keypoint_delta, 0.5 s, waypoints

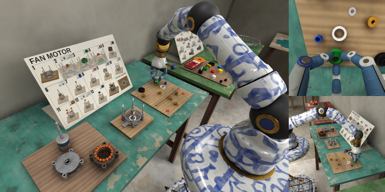R 115 507 818, 0 100 0, -94 0 -34, 22, tips 0 -18 147, 14 9 147, -19 10 147. Base. Camera 542, 5 62 79, 100 -8 0

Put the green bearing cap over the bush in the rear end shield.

R431414336490501492516501502t500510496i489492493m514493494 B500500500
